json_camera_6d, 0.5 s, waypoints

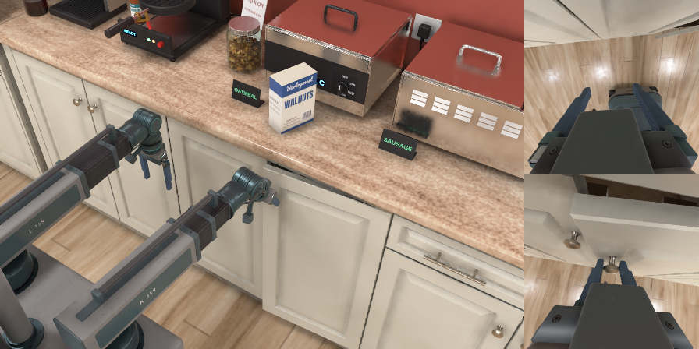R 24 77 1610, 26 23 94, 89 32 -33, 30. L -330 19 1731, 0 72 69, 84 38 -39, 80. Camera 1915, 0 -72 -69
{"right": {"position": [0.024, 0.077, 1.610], "rotation": [0.377, -0.918, 0.125, 0.889, 0.321, -0.325], "gripper": 0.030}, "left": {"position": [-0.330, 0.019, 1.731], "rotation": [0.543, -0.583, 0.604, 0.840, 0.378, -0.390], "gripper": 0.080}}

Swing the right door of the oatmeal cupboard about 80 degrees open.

{"right": {"position": [0.001, 0.135, 1.549], "rotation": [0.099, -0.977, 0.187, 0.993, 0.084, -0.084], "gripper": 0.000}, "left": {"position": [-0.330, 0.019, 1.731], "rotation": [0.543, -0.584, 0.604, 0.840, 0.378, -0.389], "gripper": 0.080}}
